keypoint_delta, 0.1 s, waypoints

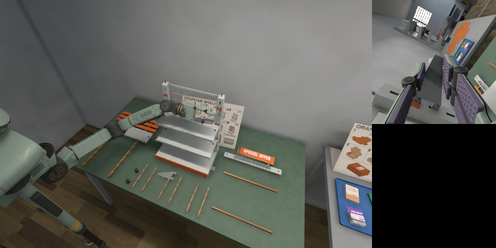R 109 649 696, 91 -1 -41, -18 89 -42, 28. Base. Camera 1796, -2 70 71, 100 2 0

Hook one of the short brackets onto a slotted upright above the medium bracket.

R502500504498510496503488506 B500500500
